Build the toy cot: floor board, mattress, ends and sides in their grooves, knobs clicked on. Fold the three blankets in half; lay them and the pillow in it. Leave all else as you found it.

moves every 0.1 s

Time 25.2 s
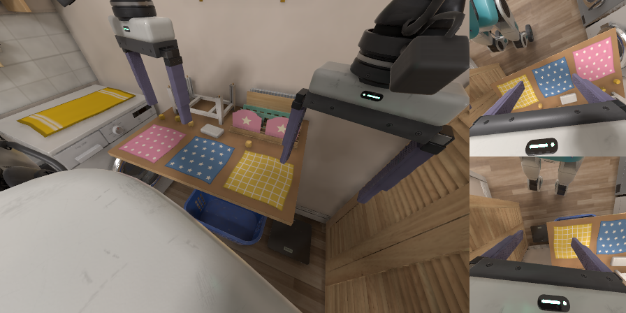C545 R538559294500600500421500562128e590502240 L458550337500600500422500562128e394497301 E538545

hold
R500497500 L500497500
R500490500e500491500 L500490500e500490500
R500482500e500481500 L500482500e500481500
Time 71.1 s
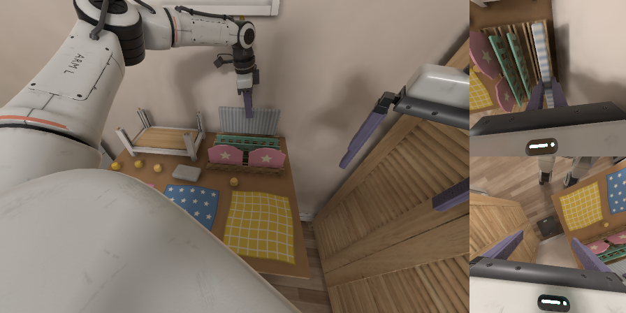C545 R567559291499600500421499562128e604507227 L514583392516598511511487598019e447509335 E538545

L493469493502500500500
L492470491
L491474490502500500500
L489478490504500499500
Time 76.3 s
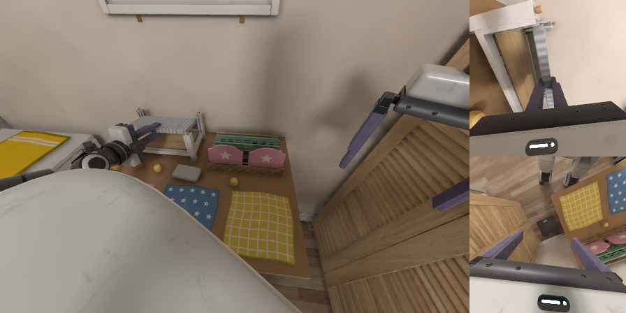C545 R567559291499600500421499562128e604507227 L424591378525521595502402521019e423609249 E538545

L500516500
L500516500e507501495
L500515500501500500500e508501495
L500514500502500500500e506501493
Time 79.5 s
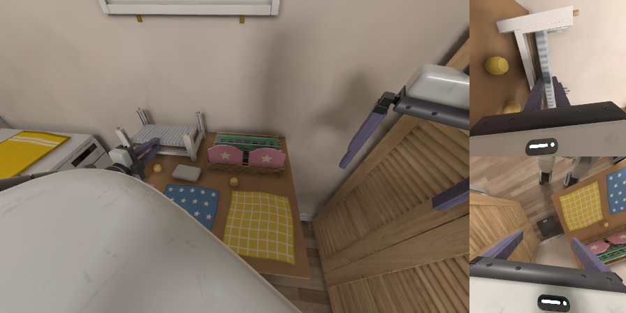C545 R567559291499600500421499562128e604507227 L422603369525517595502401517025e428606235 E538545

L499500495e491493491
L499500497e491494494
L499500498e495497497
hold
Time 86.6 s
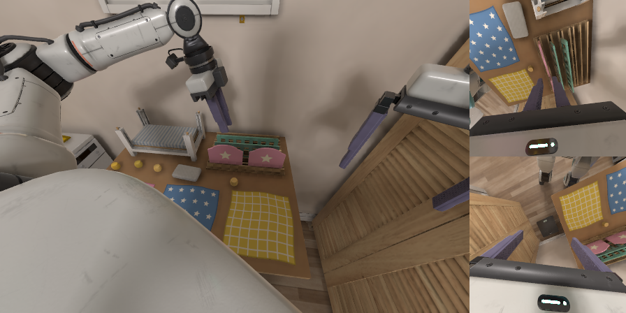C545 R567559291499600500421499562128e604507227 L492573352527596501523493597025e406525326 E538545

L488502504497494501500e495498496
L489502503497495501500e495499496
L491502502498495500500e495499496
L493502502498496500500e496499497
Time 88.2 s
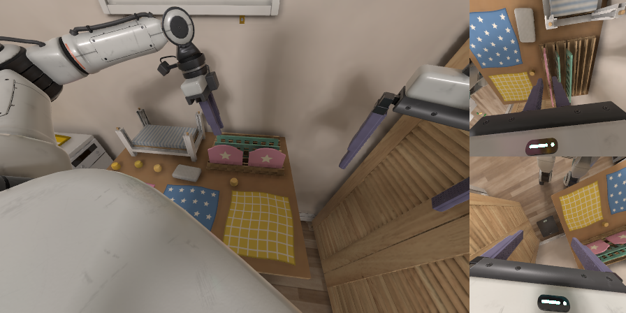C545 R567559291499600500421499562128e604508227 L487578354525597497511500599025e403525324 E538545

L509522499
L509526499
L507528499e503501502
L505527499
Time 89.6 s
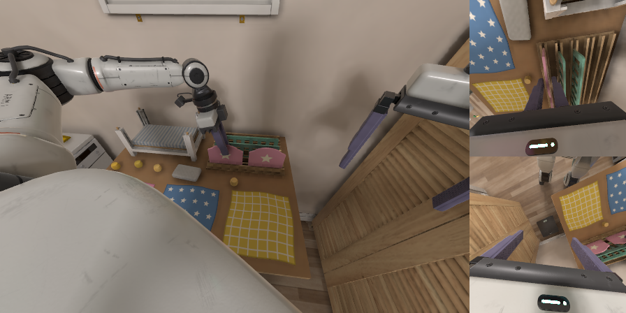C545 R567559291499600500421499562128e604507227 L491599353526597497511500599022e405528326 E538545

hold
hold
hold
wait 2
L500496500
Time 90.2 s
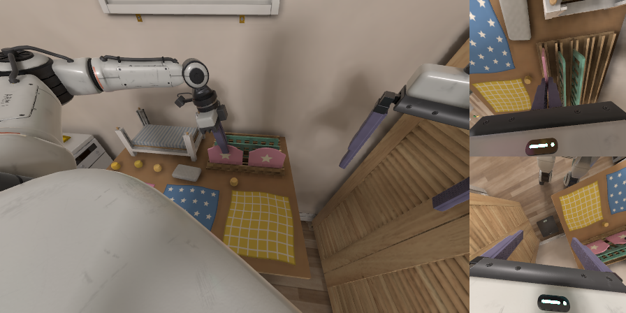C545 R567559291499600500421499562128e604507227 L491599353526597497511500599005e405528326 E538545

L500491500
L500485500
L500480500
L500475500500498500500
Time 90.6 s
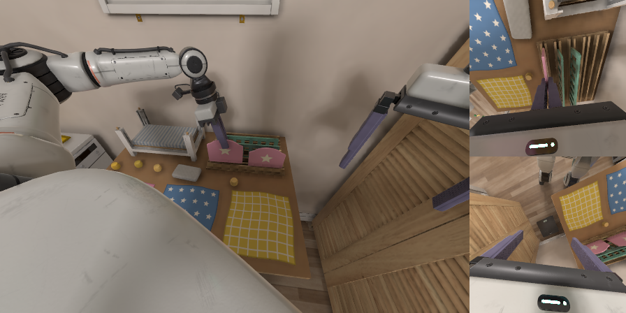C545 R567559291499600500421499562128e604507227 L491592353526597497511500599005e405527326 E538545

L499471501500496500500
L497467501500495500500
L495465502500494500500e498491497
L494466503500493500500e499489497
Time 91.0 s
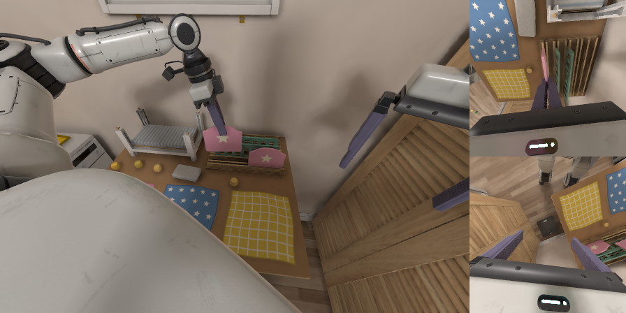C545 R567559291499600500421499562128e604508227 L490577354526596500502499600005e404524325 E538545

L492468504499493500500
L491473505499493500500
L490478505500492500500
L488484506500491501500
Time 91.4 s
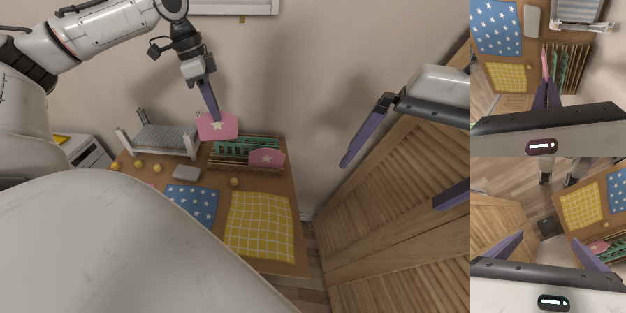C545 R567559291499600500421499562128e604508227 L485566356526596502490500600005e403522323 E538545

L487489507500489501500
L484492508500488500500
L480493509500488500500
L477493510500488500500
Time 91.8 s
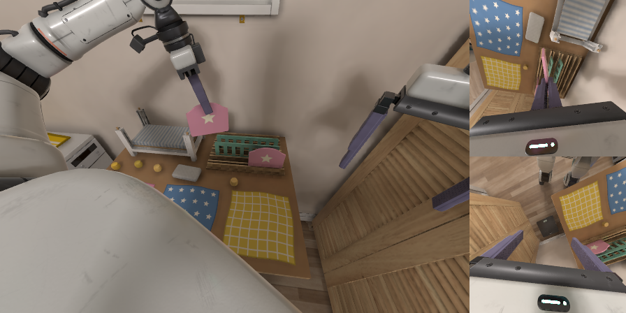C545 R567559291499600500421499562128e604508227 L478562360525597507473500596005e400524321 E538545

L474494511500488500500
L472495512500488500500
L471495513500488501500
L471496513500488501500
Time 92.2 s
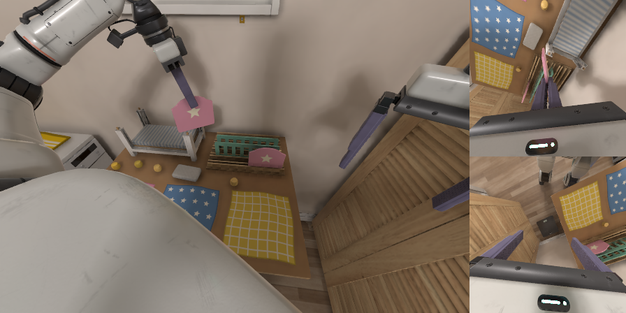C545 R567559291499600500421499562128e604508227 L465560365523597511455500590005e395528318 E538545

L470497513500488501500
L470497512500488500500
L470498512500488500500
L471499512500488501500
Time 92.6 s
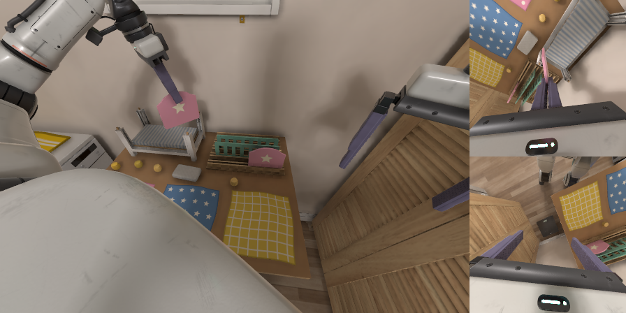C545 R567559291499600500421499562128e604508227 L452559371521597515440501580005e392532315 E538545

L472499511500488501500
L473500511500488500500
L472500511501488500500
L471500511501488501500
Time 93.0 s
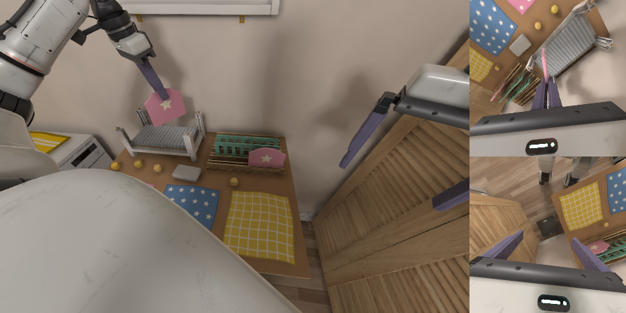C545 R567559291499600500421499562128e604508227 L439559375518597519426500567005e390535313 E538545

L472500511500488501500
L472500510500488500500
L471501510500488500500
L470501511500488500500
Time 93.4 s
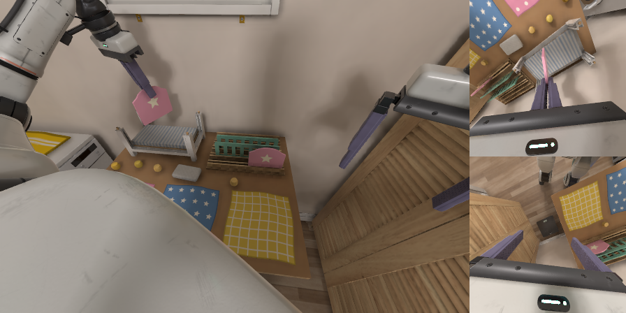C545 R567559291499600500421499562128e604508227 L428559379515597521416501555005e388537311 E538545

L470500511500488501500
L471500510500488501500
L471500510500488500500
L471500510501488500500
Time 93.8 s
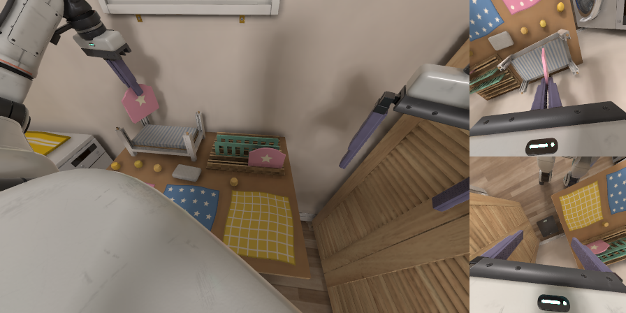C545 R567559291499600500421499562128e604508227 L413559384510597524407501536005e388537311 E538545

L471501510501488501500
L470501510500489501500
L468502509500490501500
L467504509500491501500
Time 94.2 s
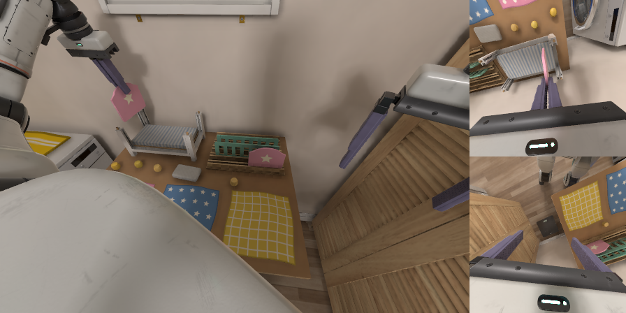C545 R567559291499600500421499562128e604508227 L400560389505597525402500521005e388537310 E538545

L468506509501492500500
Re500500500 L477508507501493500500e501505501
L488509504500494501500
L496509502
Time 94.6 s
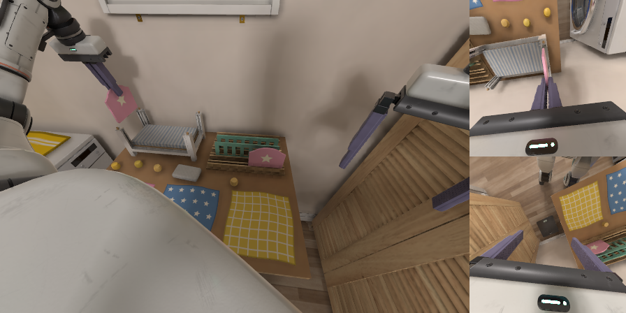C545 R567559291499600500421499562128e604508227 L392563391503597526401500512005e388538311 E538545

L499509500
L499506499
hold
hold
hold
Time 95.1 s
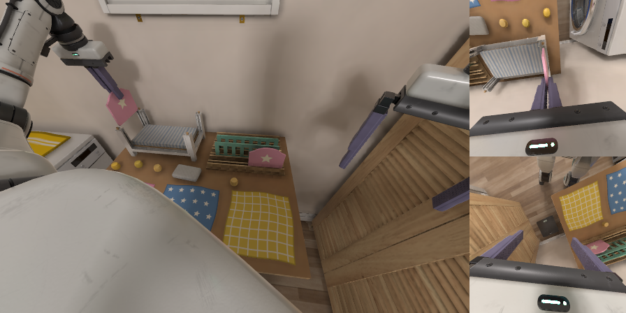C545 R567559291499600500421499562128e604508227 L391566391503597525401500511005e387540310 E538545

L501500500
L501502500
L500504500
L500505500
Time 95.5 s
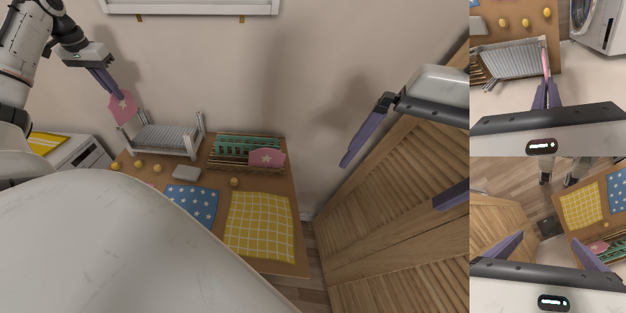C545 R567559291499600500421499562128e604508227 L391567391503597525401500511005e387540310 E538545

L500505499
L500505499
L500506500
L500506500
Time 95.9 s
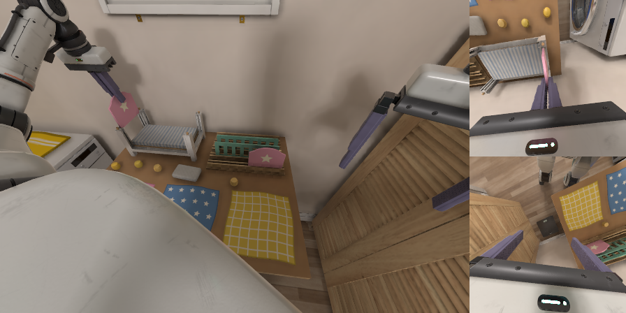C545 R567559291499600500421499562128e604508227 L391569391502597525401499511005e387542309 E538545

L500506500
L500505500500499499500
L500505500
L501506500
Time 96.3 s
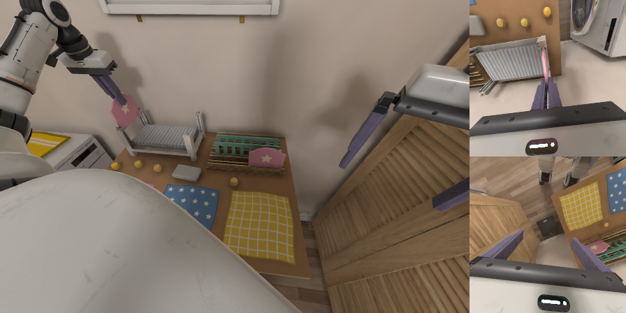C545 R567559291499600500421499562128e604508227 L391572391503597525401500511005e386543308 E538545

L501506500
L501506500
L500506500
L500505500
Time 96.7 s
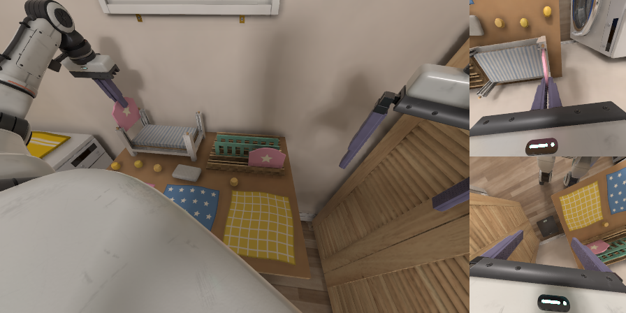C545 R567559291499600500421499562128e604508227 L391574391503597525401500511005e386544307 E538545

L501505500
L501506500
L500506500
L500505500
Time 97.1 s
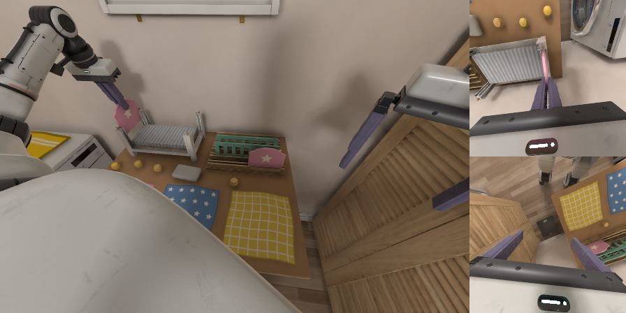C545 R567559291499600500421499562128e604508227 L391577391503597525401500511005e385545307 E538545

L500505500
L501506500
L501506500
L500506500
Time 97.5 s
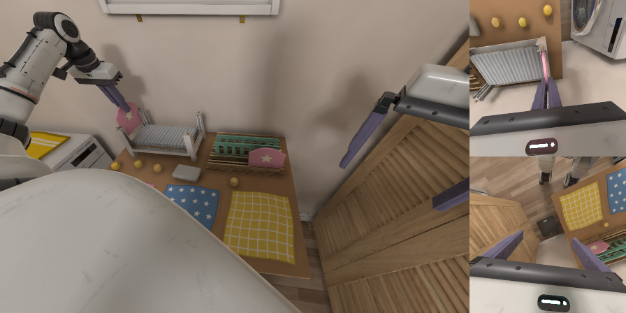C545 R567559291499600500421500562128e604508227 L391579391503597525401500511005e385545306 E538545

L500505500
L500505500
L501506500
L500506500
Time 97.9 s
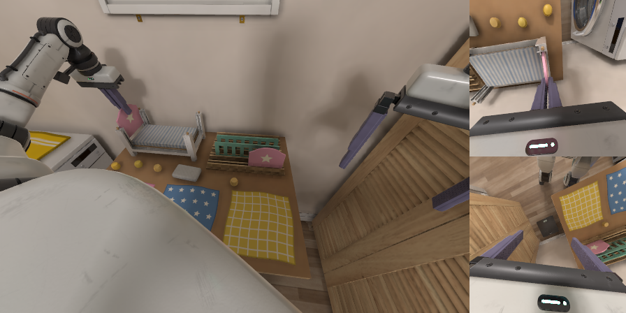C545 R567559291499600500421499562128e604508227 L391582391502597525401500511005e384546305 E538545

L500506500
L500506500
L501506500
L501505500
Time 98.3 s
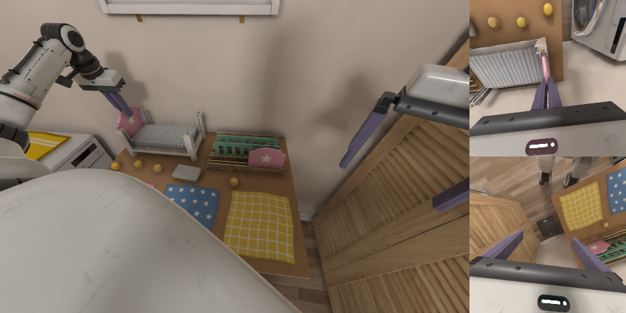C545 R567559291499600500421500562128e604508227 L391584391503597525401500511005e384547304 E538545

L500505500
L500505500
L500506500
L500506500
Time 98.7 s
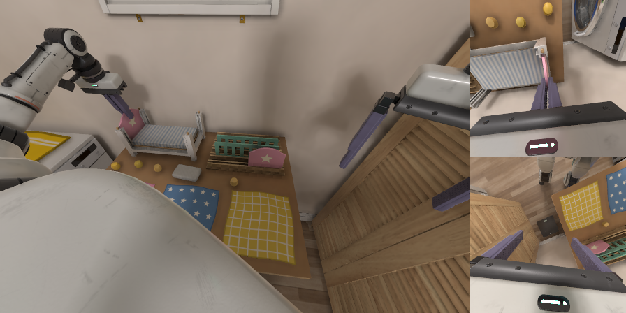C545 R567559291499600500421499562128e604508227 L391587391503597525401500511005e384548304 E538545

L500506500
L500506500
L500506500
L500505500
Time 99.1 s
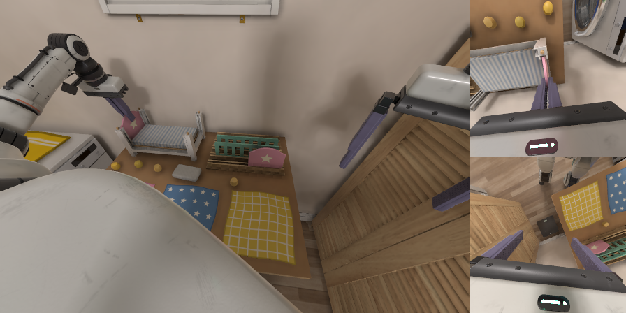C545 R567559291499600500421499562128e604508227 L391589391503597525401500511005e383548303 E538545

L500503500
L500502500
hold
hold
L500501500500500500515
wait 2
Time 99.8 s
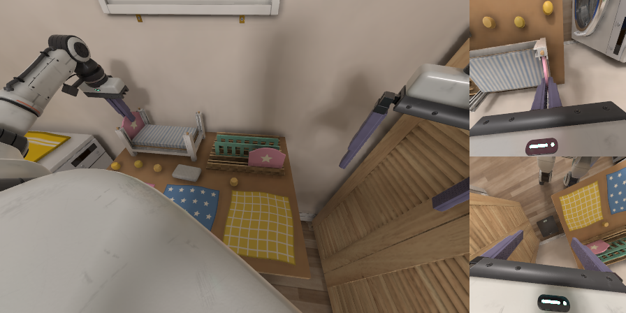C545 R567559291499600500421499562128e604508227 L391590391503597526401500511005e383549303 E538545

hold
hold
hold
hold
hold
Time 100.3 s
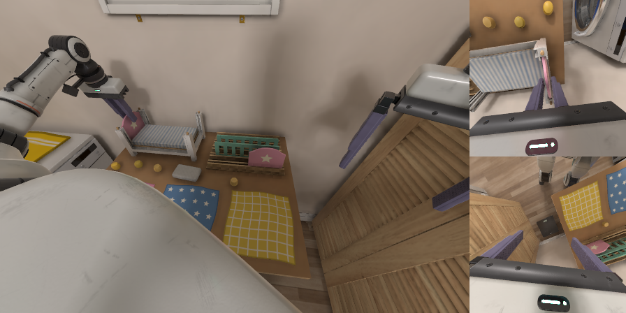C545 R567559291499600500421499562128e604508227 L391590391503597526401500511020e383549302 E538545

L500494500
L500488500
L501481500e503496506
L501476500e504495507
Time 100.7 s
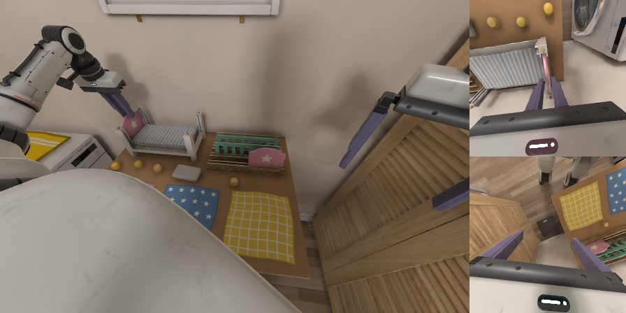C545 R567559291499600500421499562128e604508227 L391584391503597526401500511020e384548304 E538545

L501475499500502500500e504495507
L504478497500505500500e502494504
L515481493500509500500e501495503
L526484490500513500500
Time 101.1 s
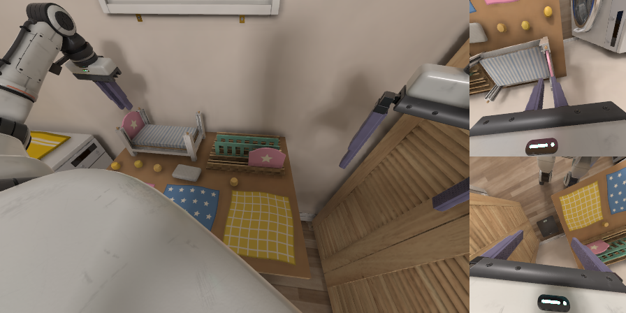C545 R567559291499600500421500562128e604508227 L396574389506596526402500521020e385546306 E538545

L534487487500514500500
L538491485499513500500
L538494486499513500500
L536497487500513500500
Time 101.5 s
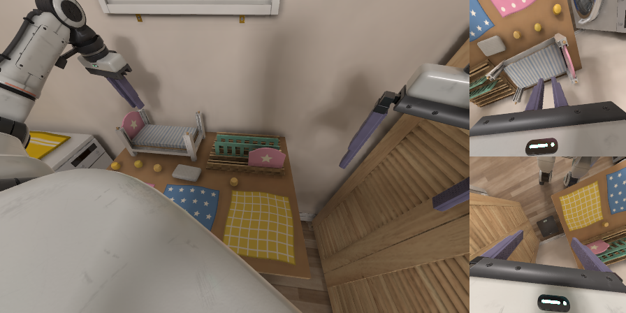C545 R567559291499600500421500562128e604507227 L412570383510597524409499541020e385545306 E538545

L535499488500512499500
L534500489499512499500
L533501489499512500500
L534501489500512500500
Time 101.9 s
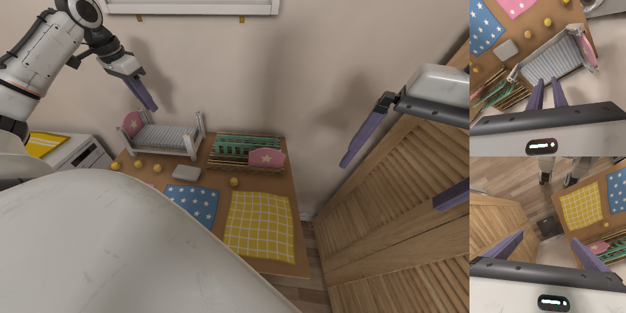C545 R567559291499600500421500562128e604507227 L427571378514597521417499556020e385543307 E538545

L534500489500512499500e504498505
L534500489500511499500
L534501489500511499500
L534502489499512500500
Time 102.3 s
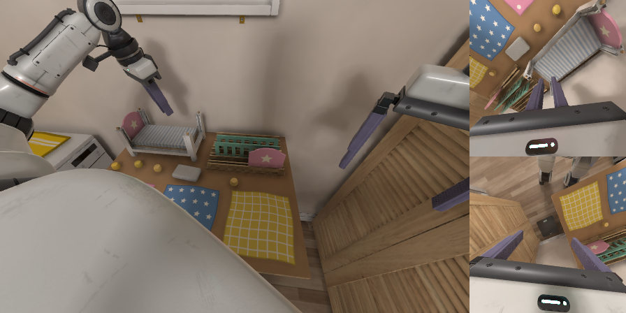C545 R567559291499600500421500562128e604508227 L442571373518597519428499570020e387542309 E538545

L534501490499512500500
L534500490500512499500
L534501489500511499500
L534501489500511499500
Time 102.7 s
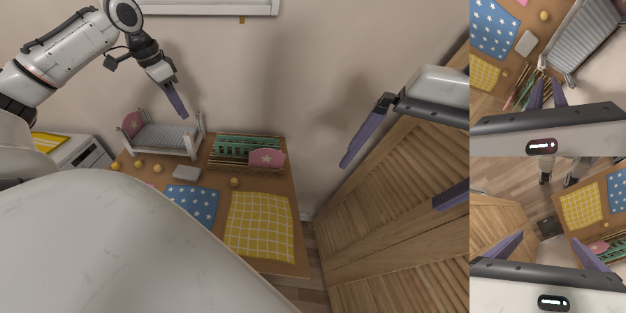C545 R567559291499600500421500562128e604508227 L457572368521597515442500581020e390536313 E538545

L534501490500512499500
L533501491500512499500
L533501490500511500500
L534502490500510500500
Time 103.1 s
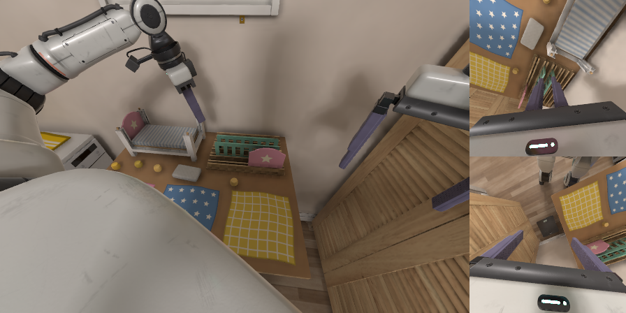C545 R567559291499600500421500562128e604508227 L472572364523597511457500590020e395530318 E538545

L535502490500510499500e516481511
L535503490500511499500e516481510
L534502490500511499500
L534504490500511500500
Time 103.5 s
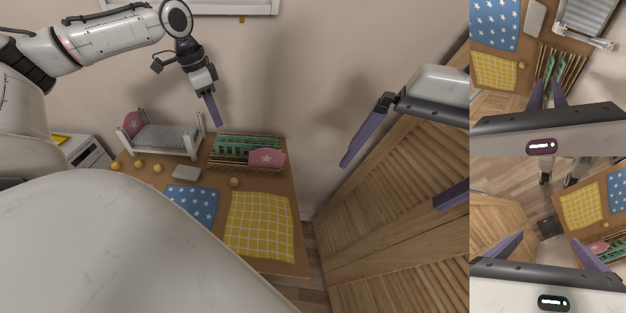C545 R567559291499600500421500562128e604507227 L487573359524597507472500596020e402522323 E538545

L534504490500510500500
L534505490500510499500
L533505491500510499500
L533506491500511499500
